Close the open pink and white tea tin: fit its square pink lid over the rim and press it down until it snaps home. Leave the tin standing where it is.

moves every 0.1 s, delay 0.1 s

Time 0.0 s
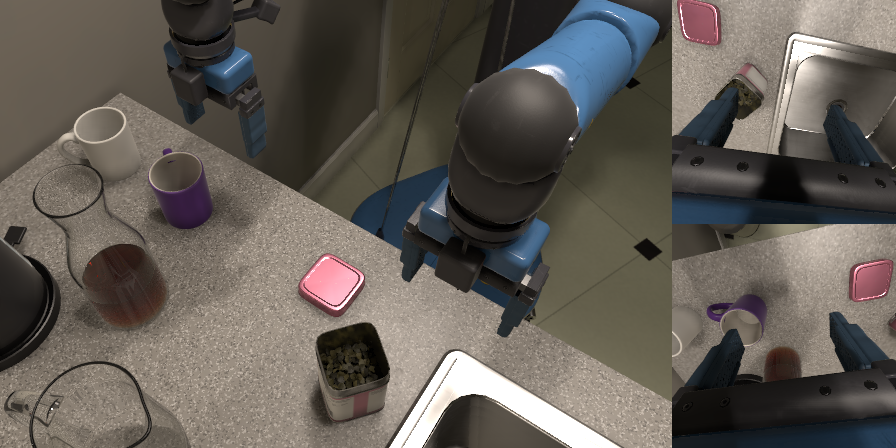C554 R463638384500600500583500444094e498605451 L530628319500600500582500443094e573590383

hold
L495507508496500503500
L487519519491500507500
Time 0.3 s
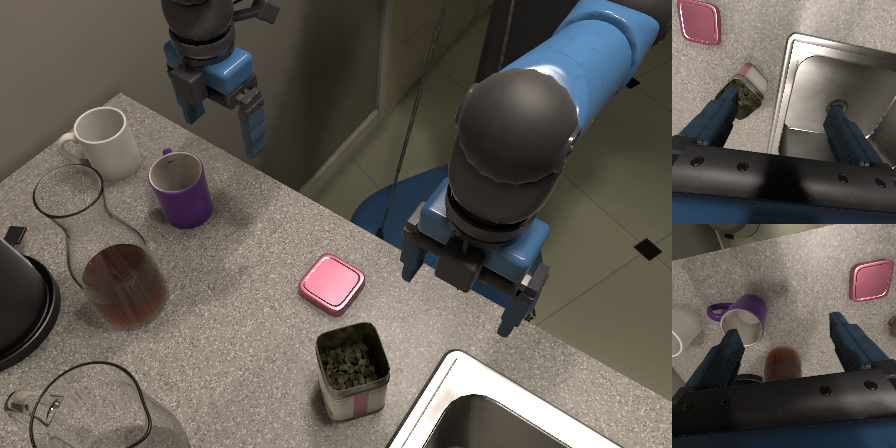C554 R463638383500600500583500444094e498604451 L529630320498600498582500443094e574593385

L483527527488500509500
L481528530486500510500
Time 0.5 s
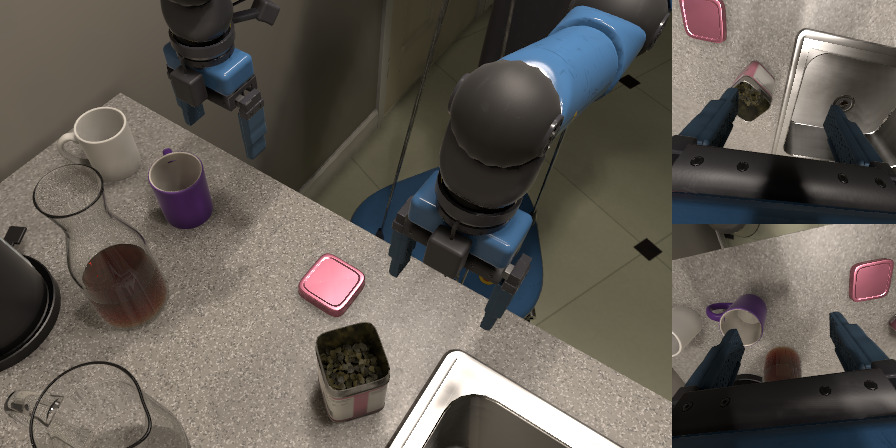C554 R463638383500600500583500444094e498604451 L525636326492599489582500443094e576602393

L481528530485500510500
L481529529485500510500
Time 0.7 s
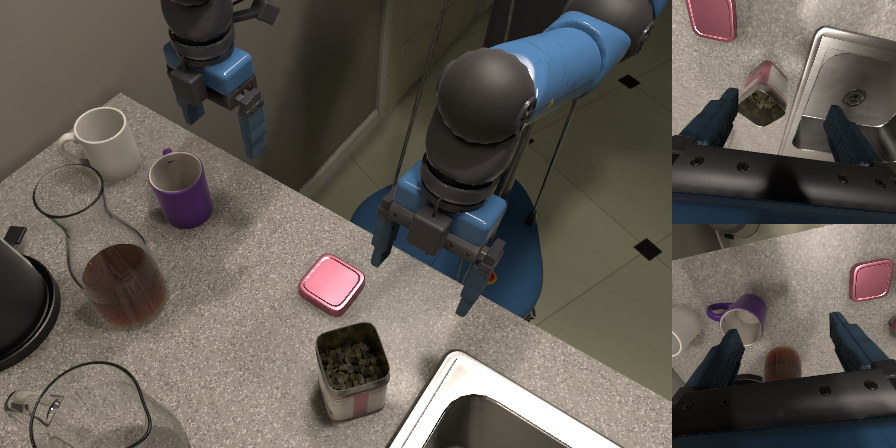C554 R463638383500600500583500444094e498604451 L520642333484596477582500443094e580610403

L480529529486500510500
L480528529486500510500
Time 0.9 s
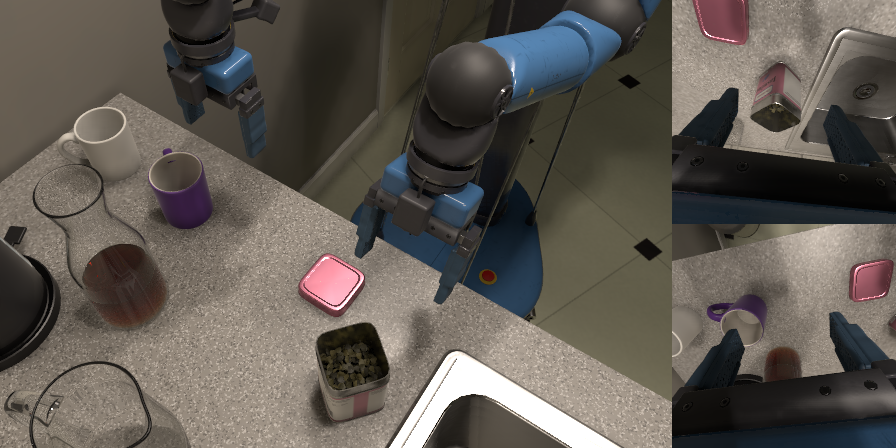C554 R463638384500600500583500444094e498604451 L516648339478592467583500444094e584616413

L481528529486500510500
L482527529486500510500
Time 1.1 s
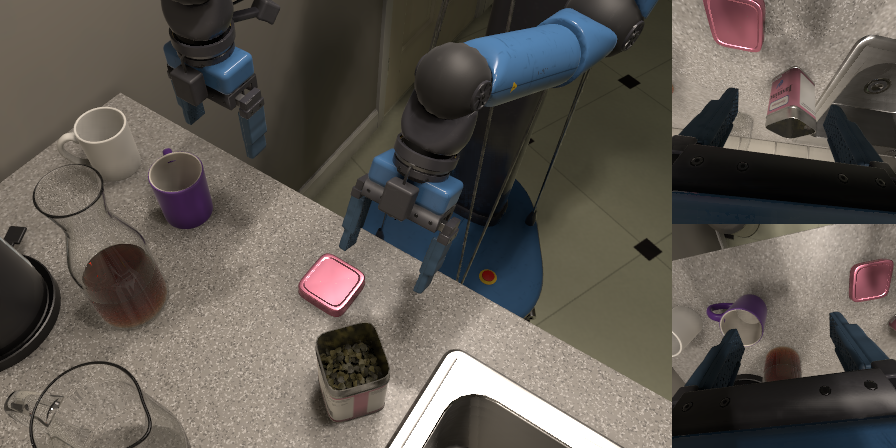C554 R463638383500600500583500444094e498604451 L511655345471586457583500444094e588621421

L483525528487500510500
L484522526488500509500
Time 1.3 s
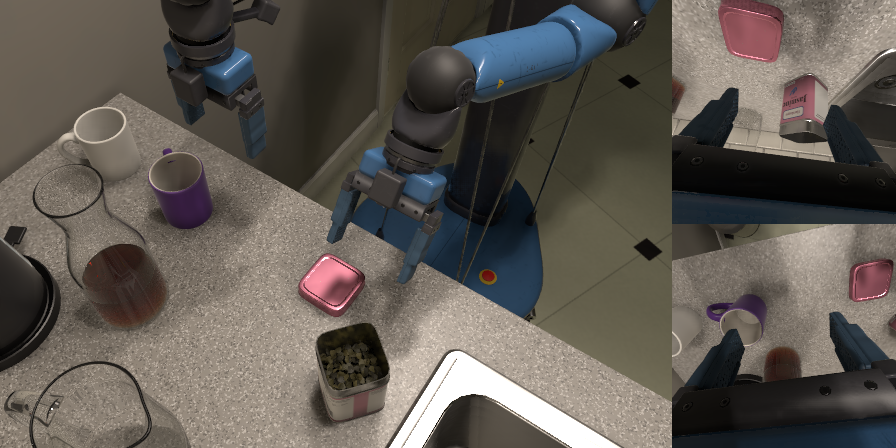C554 R463638383500600500583500444094e498604451 L507660352465578449583500444094e593623428

L486520523489500508500
L487519520490500508500
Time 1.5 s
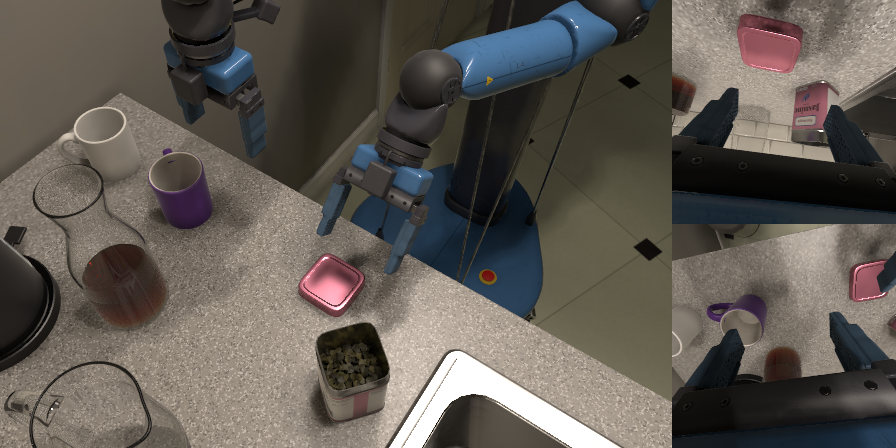C554 R463638384500600500583500444094e498604451 L504665357461571442583500444094e595625432

L491514515493501505500
L496505507497501502500
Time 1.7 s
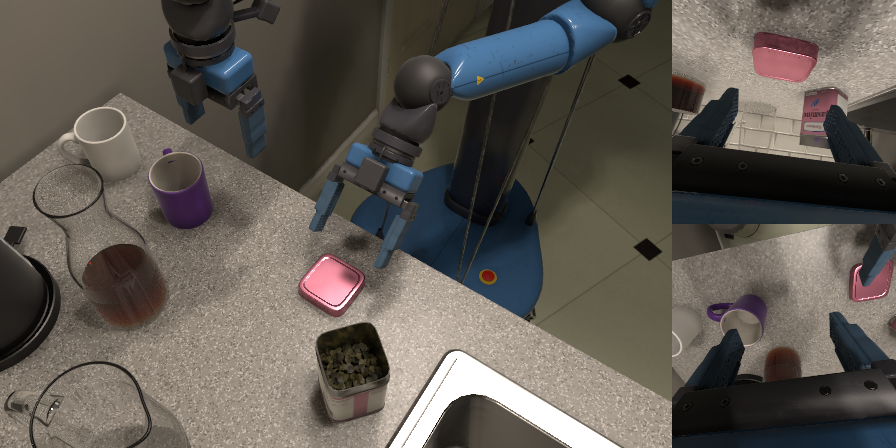C554 R463638383500600500583500444094e498604451 L501668361457566438582500443094e597625434

hold
hold
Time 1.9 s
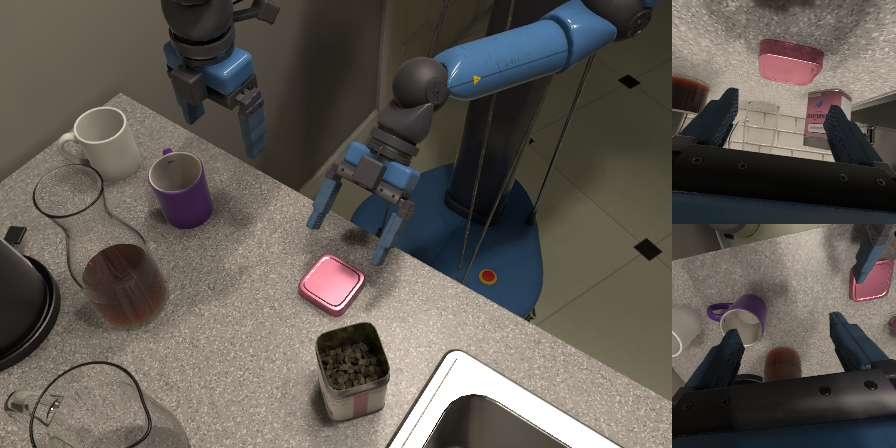C554 R463638383500600500583500444094e498604451 L501668361457565438582500443094e597625434

hold
L499501498
L495509492
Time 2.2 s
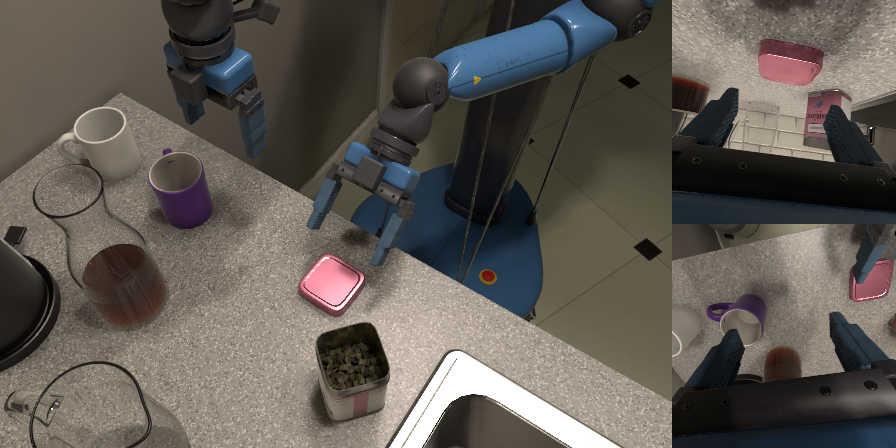C554 R463638383500600500583500444094e498604451 L501669360457566438582500443094e597625434

L491518486
L490520485
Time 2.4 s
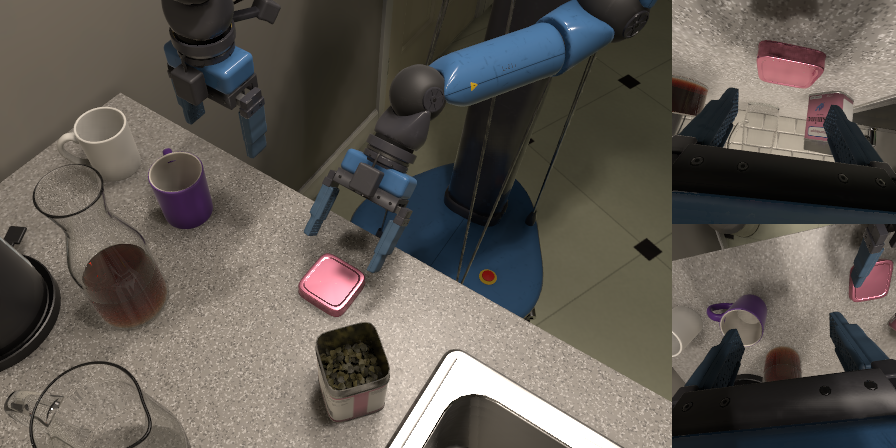C554 R463638384500600500583500444094e498604451 L499673357457566438582500443094e594624432

R500500500 L491518487
L494515491
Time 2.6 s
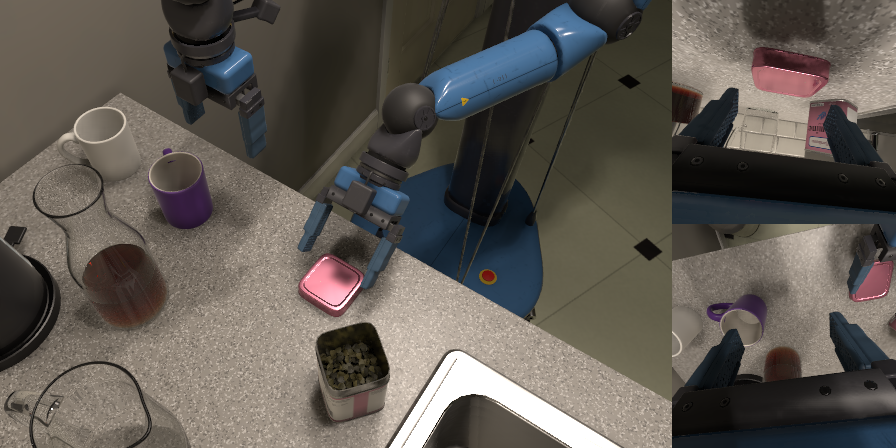C554 R463638383500600500583500444094e498605451 L497677354457566438582500443094e590623430

L497512495
L499511497
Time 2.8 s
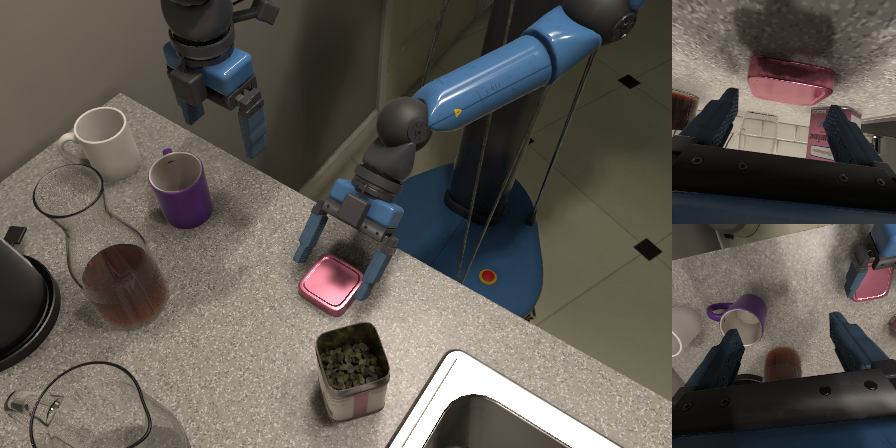C554 R463638383500600500583500444094e498605451 L496680353457566438582500443094e589622428

L499509498
L499505499
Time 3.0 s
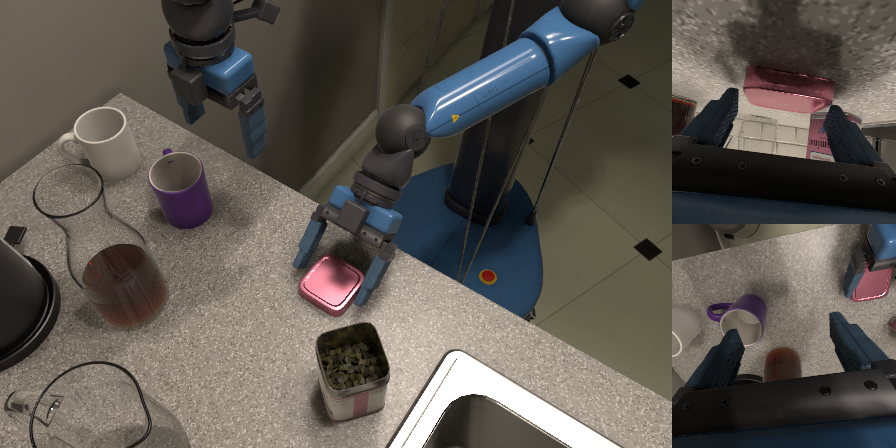C554 R463638384500600500583500444094e498605451 L496682352457566438582500443094e588622428

hold
hold
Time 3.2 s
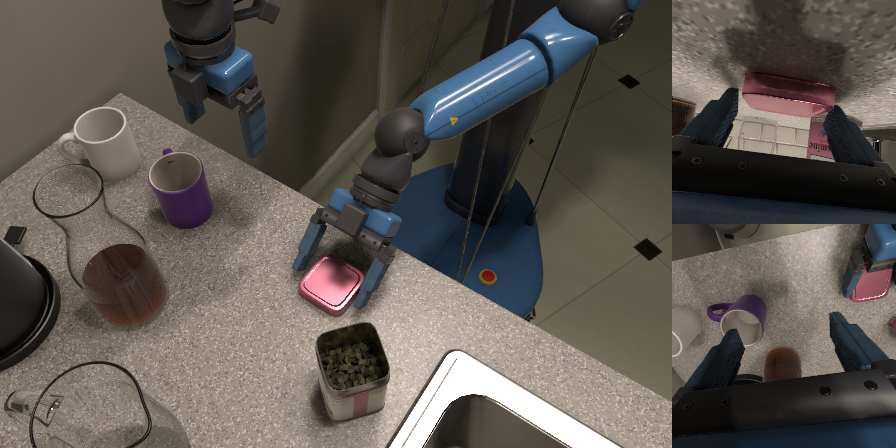C554 R463638384500600500583500444094e498605451 L496682352457566438582500443094e587622427

L500500500500500500460
L500500501500500500460
L500500501500500500460
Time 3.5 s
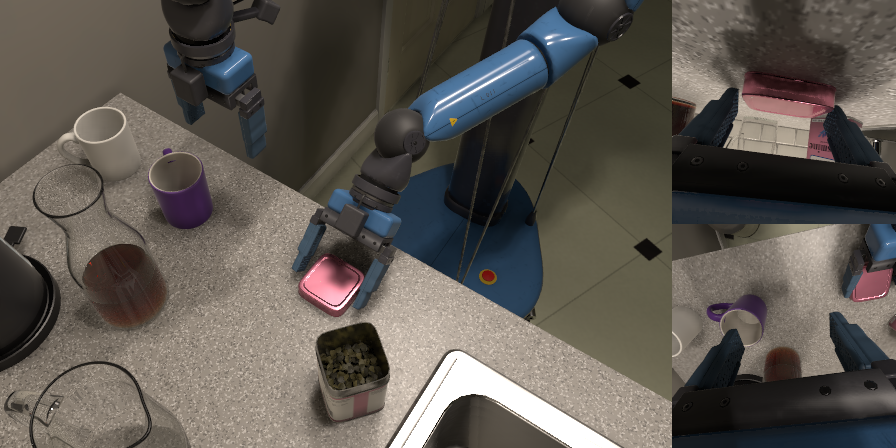C554 R463638384500600500583500444094e498605451 L496683352457566438582500443094e587622427

hold
L500500500500500500460
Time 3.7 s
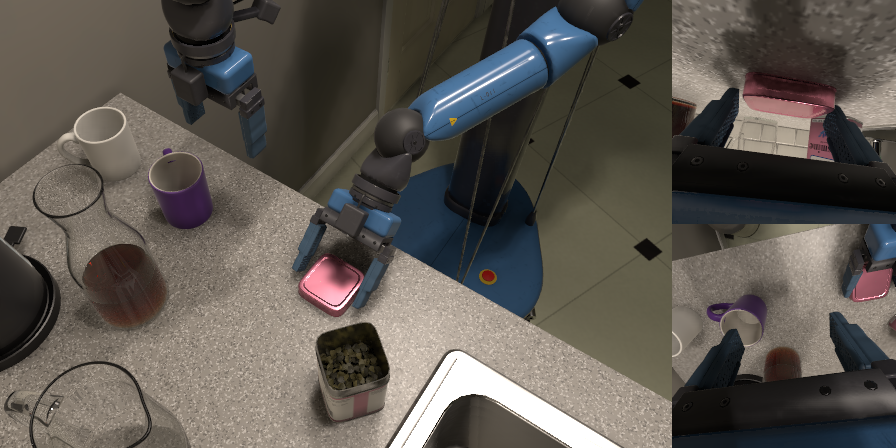C554 R463638384500600500583500444094e498605451 L496683352457566438582500443081e587622427

L500499500500500500460
L501499500500500500490
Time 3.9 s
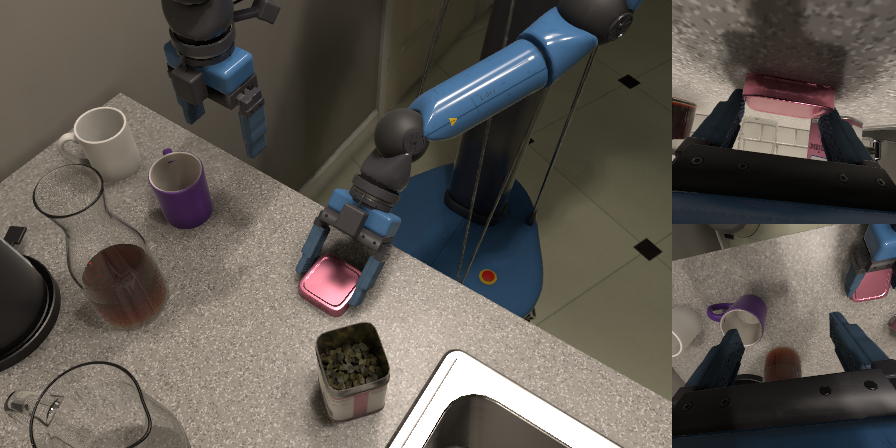C554 R463638384500600500583500444094e498605451 L496682352457566438582500443081e587622427

L501500500500500500490
L500500500500500500490
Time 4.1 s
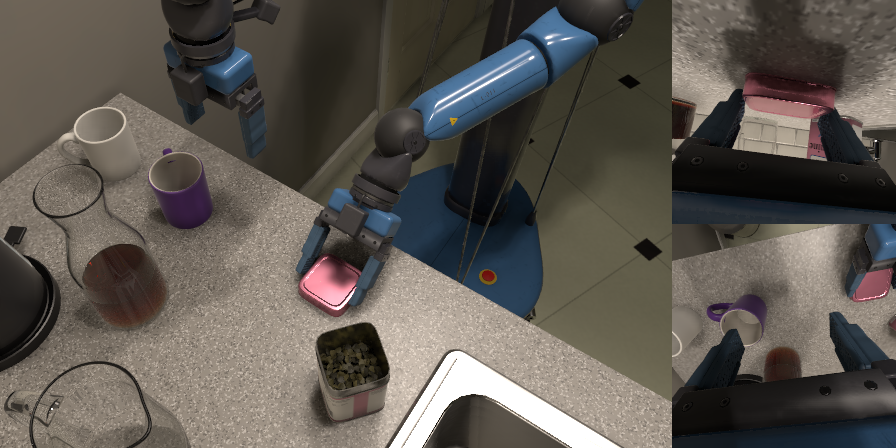C554 R463638383500600500583500444094e498605451 L496683352457566438582500443081e587622427

hold
hold
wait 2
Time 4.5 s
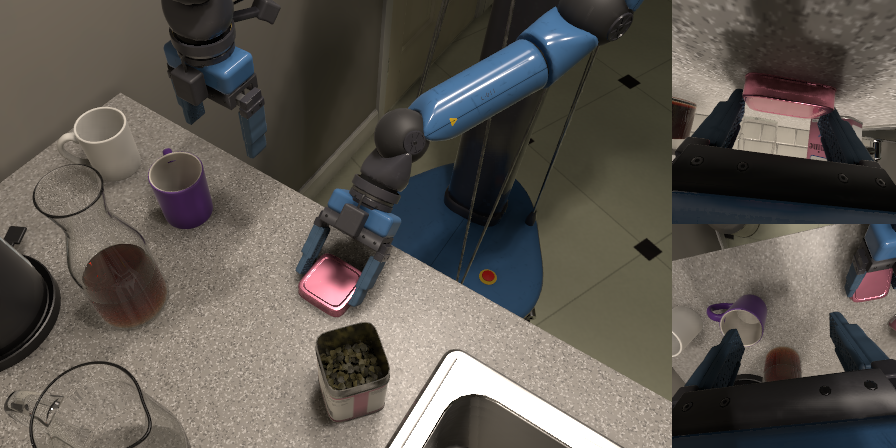C554 R463638384500600500583500444094e498605451 L496683352457566438582500443081e587622427

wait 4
L500484498499505500500
L500467495498510500500
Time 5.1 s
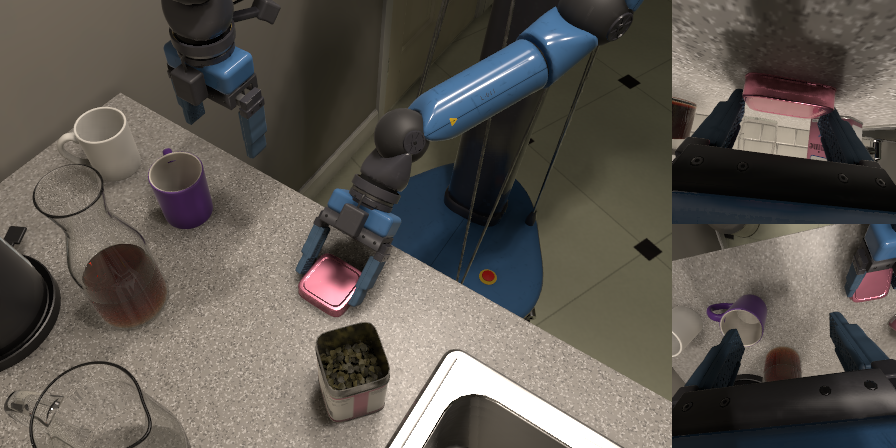C554 R463638383500600500583500444094e498605451 L496680352455565439581500441081e588622428

L501458492498513501500
L502453488497515501500
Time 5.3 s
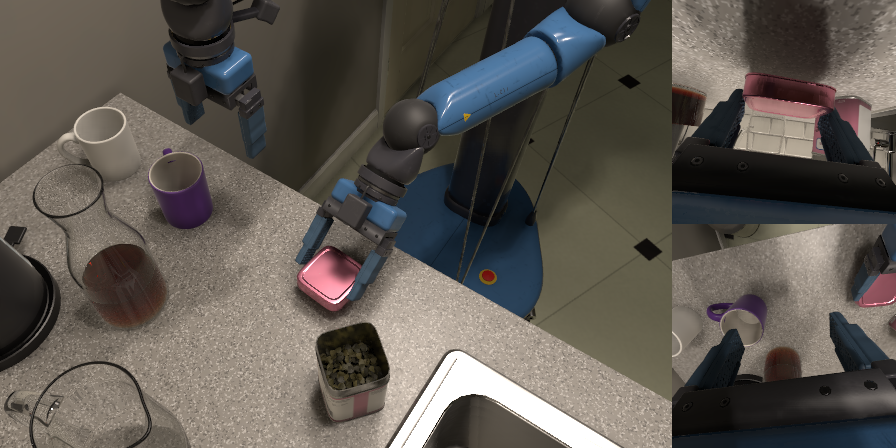C554 R463638384500600500583500444094e498605451 L496671350449564442575499433081e592623428

L502453482497517501500
L503457476497517500500
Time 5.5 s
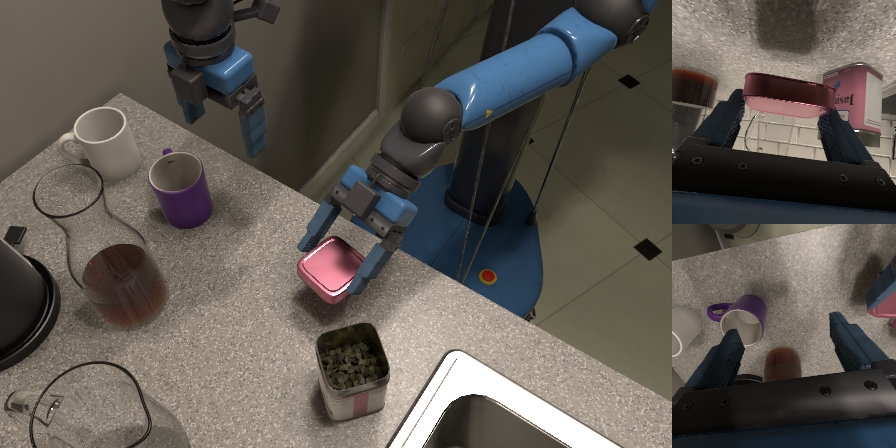C554 R463638384500600500583500444094e498605451 L497658345440562450563498422081e593623426

L505464469497516500500
L507473464497516500500
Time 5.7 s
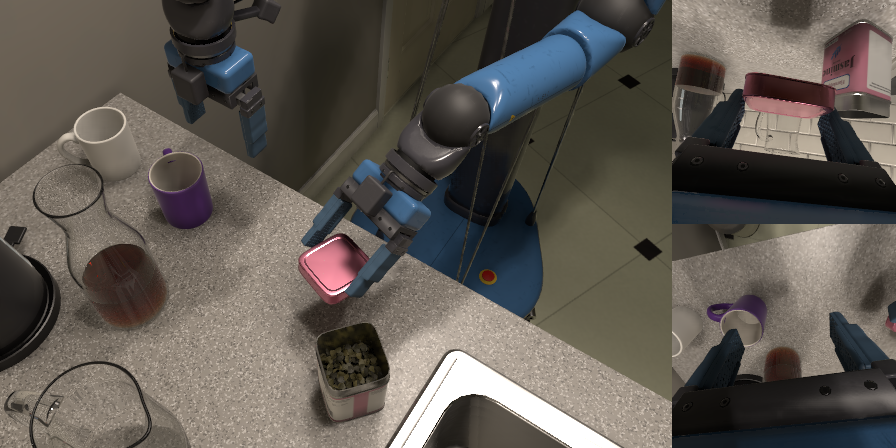C554 R463638384500600500583500444094e498605451 L498652340436562454556496417081e593622422

L508482463497515501500
L508489465498513501500
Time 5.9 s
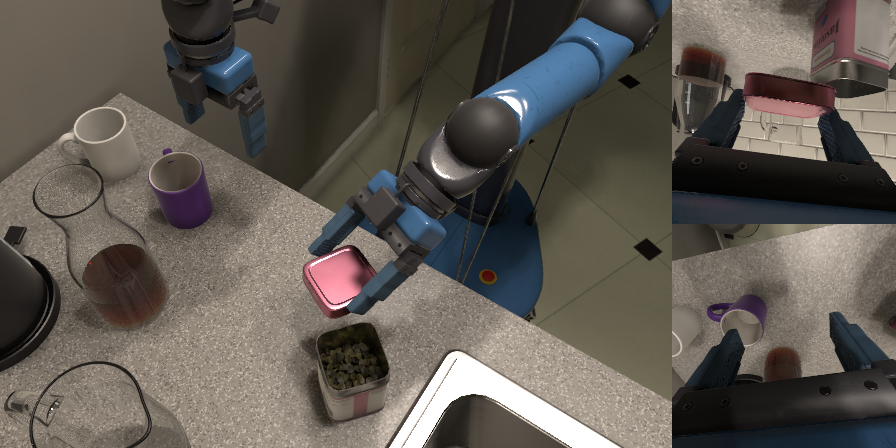C554 R463638384500600500583500444094e498605451 L500648331430560461545495411081e592620416

L507495470498510500500
L506498474498509500500
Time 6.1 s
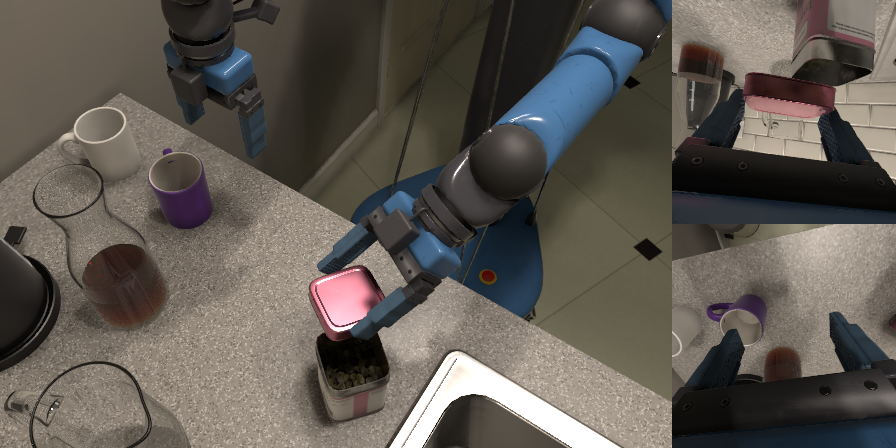C554 R463638383500600500583500444094e498605451 L501647324427560466538494408081e590617409

L506499479499508500500
L505499482499506500500
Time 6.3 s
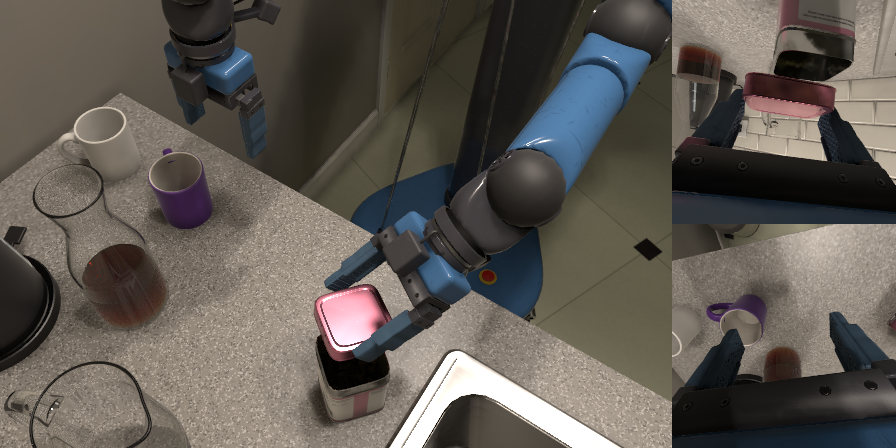C554 R463638383500600500583500444094e498605451 L503646319425559470532493405081e590615404

L503500489499503500500
hold
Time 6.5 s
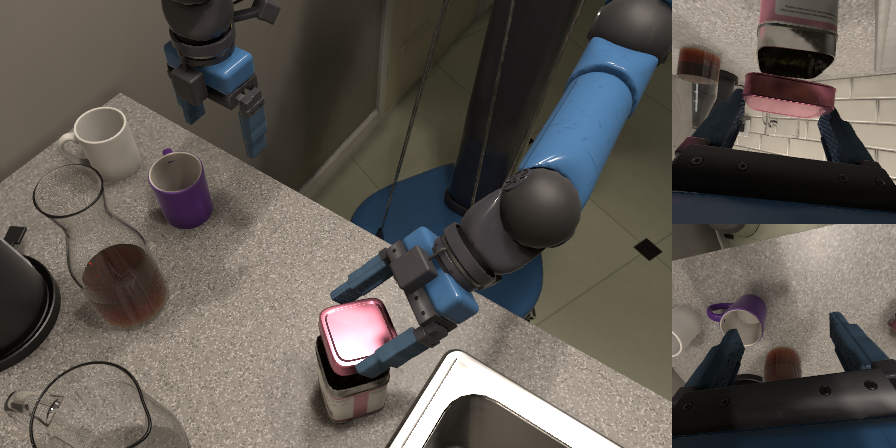C554 R463638383500600500583500444094e498605451 L503647317424559472529492405081e589613402

hold
hold
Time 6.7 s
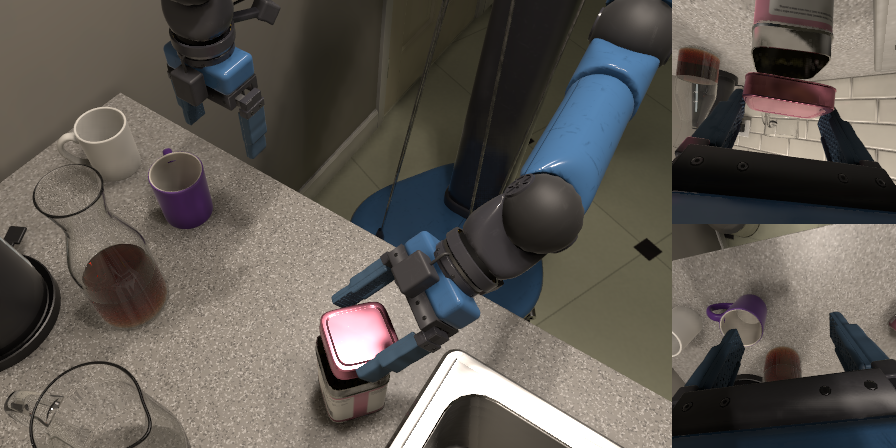C554 R463638383500600500583500444094e498605451 L503647317424559472529492405081e589613401

hold
hold
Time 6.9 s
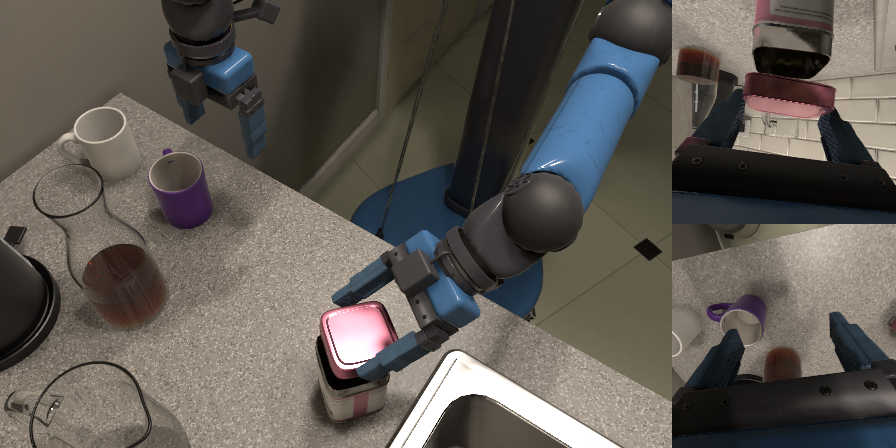C554 R463638384500600500583500444094e498605451 L503647317424559472529492405081e589613402

L500502500
L499504500
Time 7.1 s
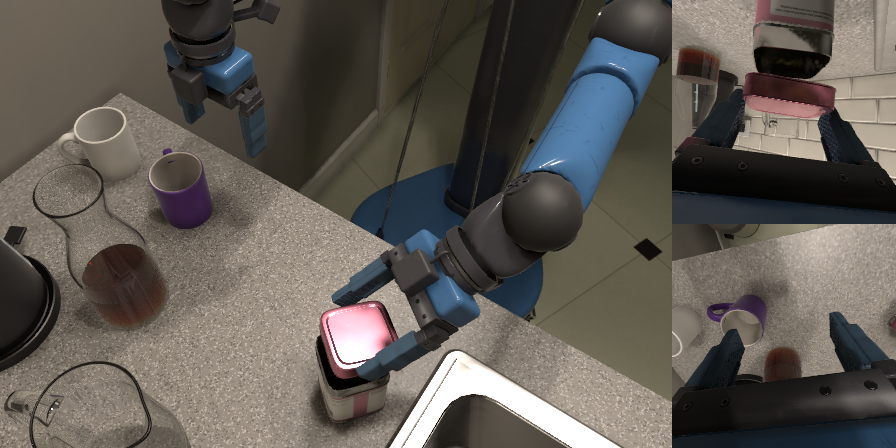C554 R463638384500600500583500444094e498605451 L503647317424559472529492405081e589613402

L499505500
L499505501
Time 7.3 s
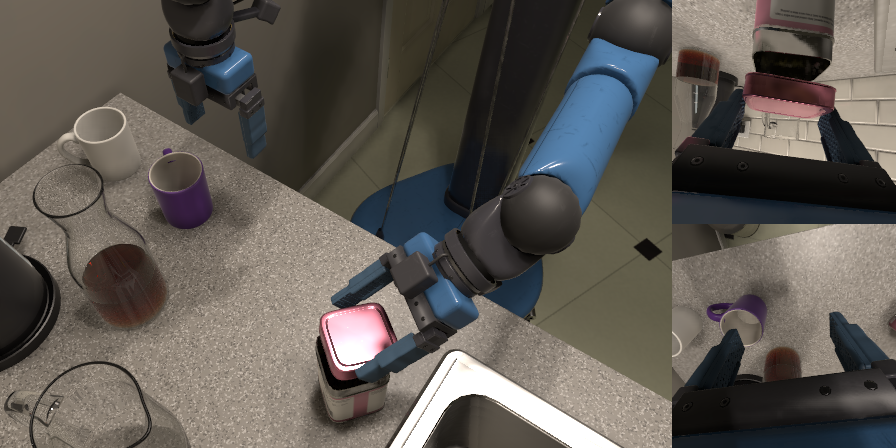C554 R463638383500600500583500444094e498605451 L503648317424559472529492405081e589613401

L499505501
L499505501
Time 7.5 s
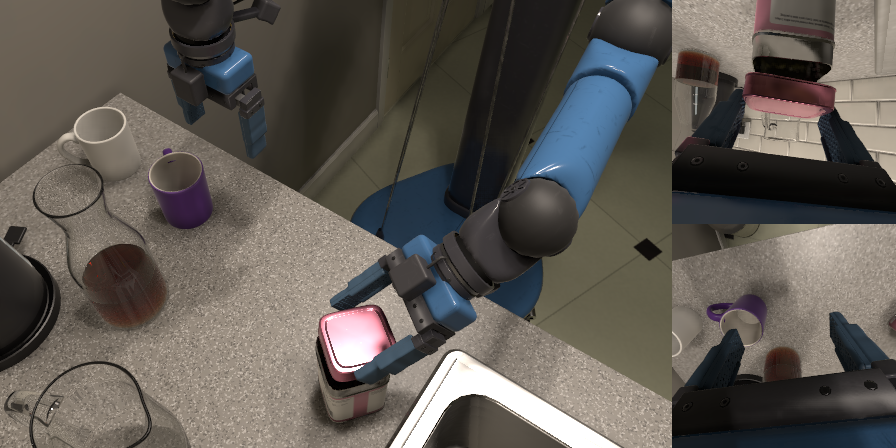C554 R463638384500600500583500444094e498605451 L503650317424559472529492405081e589613402

L499505500
L499505500501500499500
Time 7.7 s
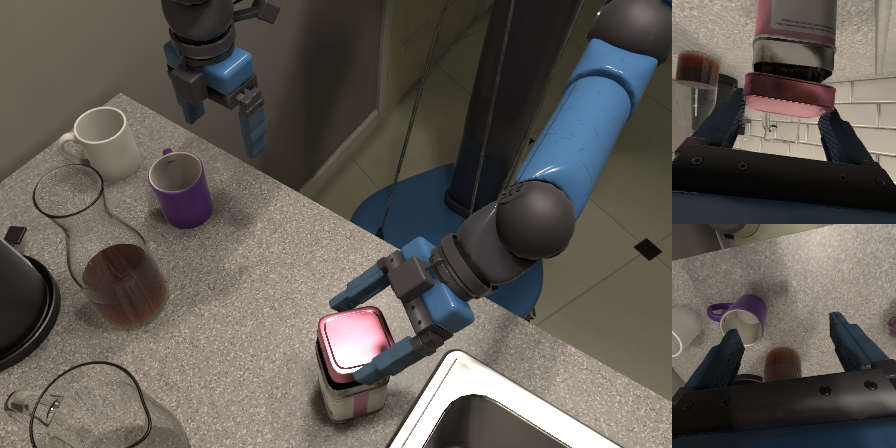C554 R463638384500600500583500444094e498605451 L503651317424559472529492405081e589613401

L499505501
L499505501
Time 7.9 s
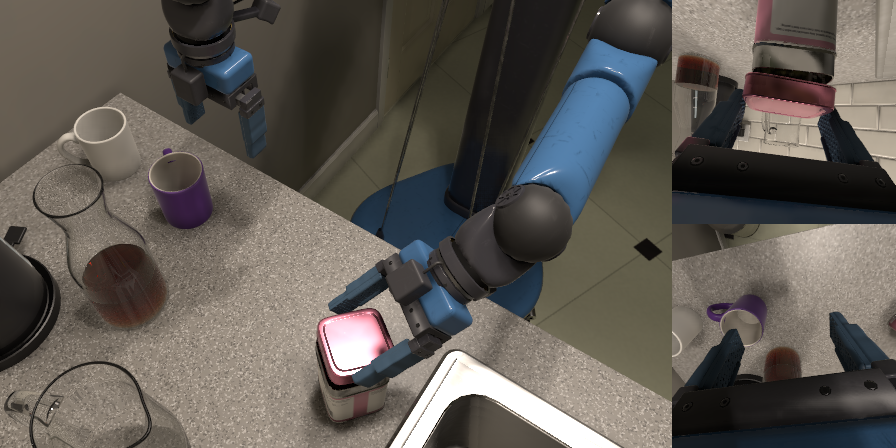C554 R463638383500600500583500444094e498605451 L502652317425560472529493405081e589613401

L499505501
L499505500
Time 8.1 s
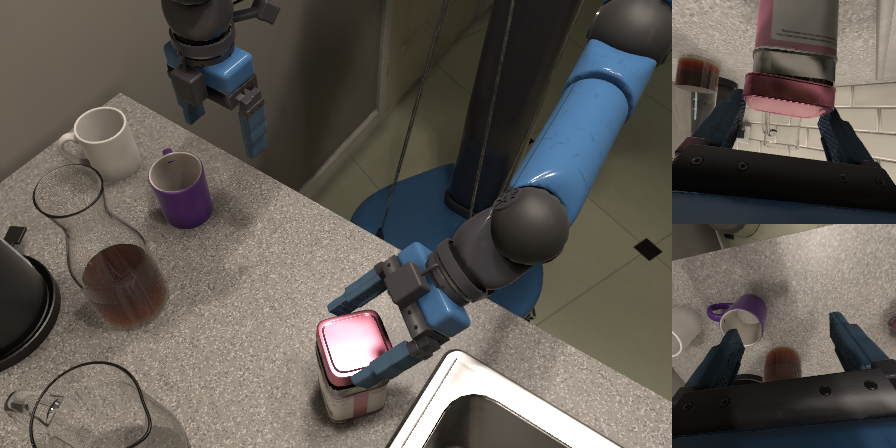C554 R463638383500600500583500444094e498605451 L502653317425560472529493405081e588612401

L501503498
L502501496
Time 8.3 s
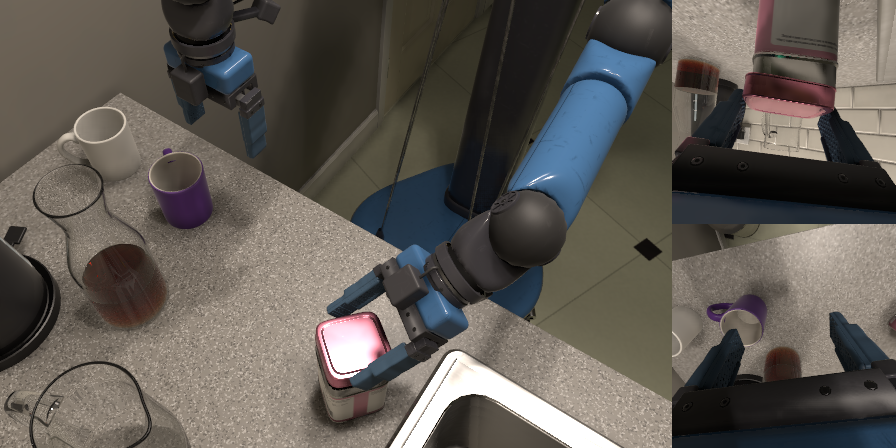C554 R463638384500600500583500444094e498605451 L502654317425560473529493405081e588612401

L499500496501500501500
L497499497503500501500
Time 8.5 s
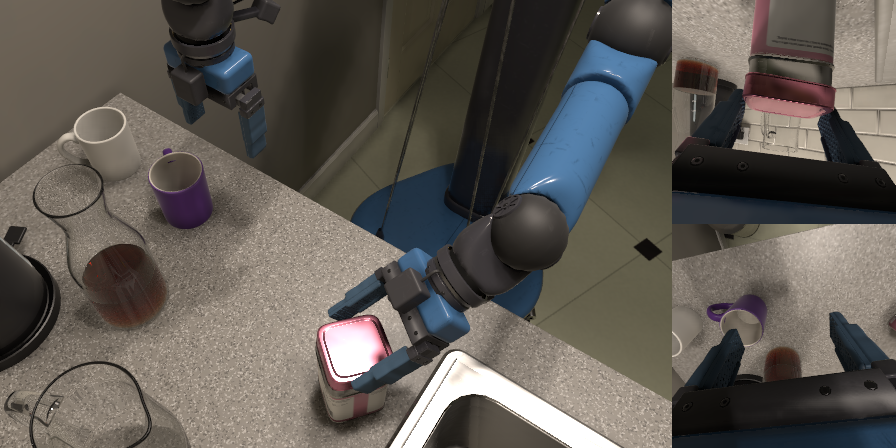C554 R463638384500600500583500444094e498605451 L502654316424560473529494405081e588611400

L497500498505500499500
L498502499506500498500
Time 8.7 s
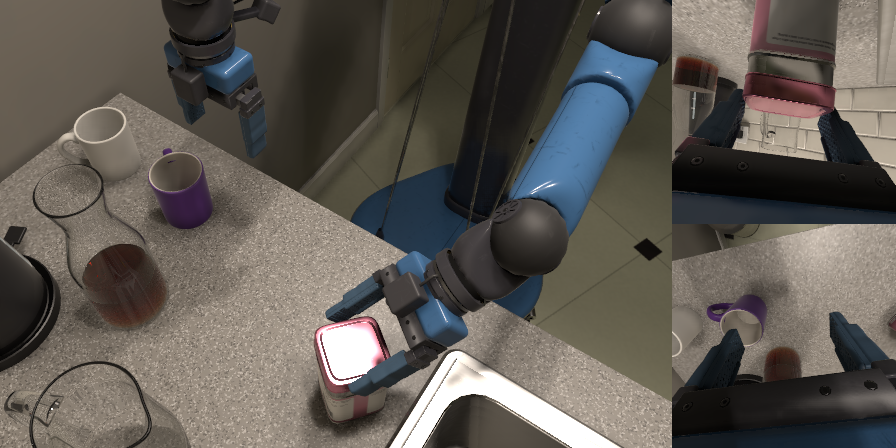C554 R463638384500600500583500444094e498605451 L501654315425561475529497404081e587610398

L499503500505500497500
L500504500503500495500
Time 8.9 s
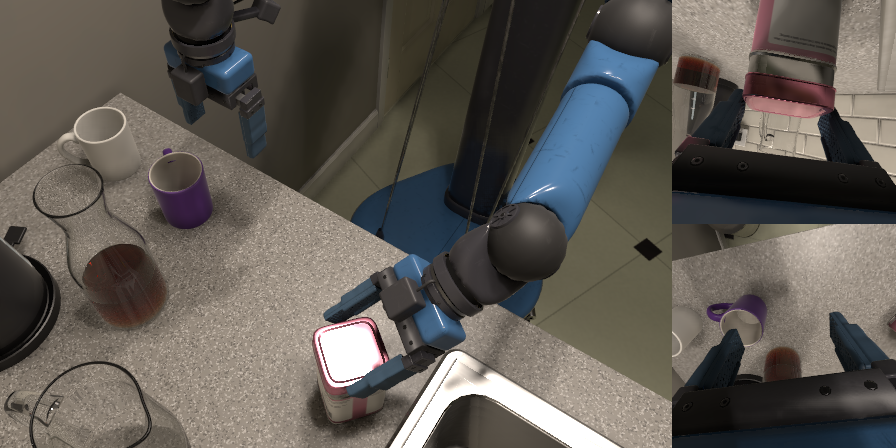C554 R463638383500600500583500444094e498605451 L501655315426563478529500404081e586609396

L500504501
L501504502
